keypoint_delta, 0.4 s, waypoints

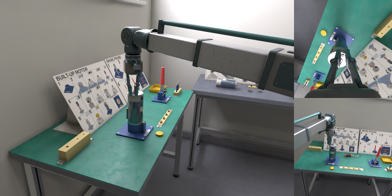R -53 289 844, 0 100 0, -97 0 -26, 12. Base. Camera 500, 1 35 94, 100 -2 0

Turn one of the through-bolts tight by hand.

R499500500496500493503500505 B500500500
